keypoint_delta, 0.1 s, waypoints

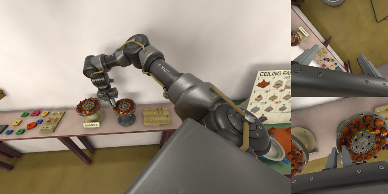R -211 531 494, 12 99 1, 99 -12 7, 14. L -554 195 110, 0 100 0, -69 0 -72, 110. Base. Head -46 43. Camera 693, 0 68 73, 100 0 0

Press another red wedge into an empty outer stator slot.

R530473501500500501500500501 L500500501 B500500500 E502499
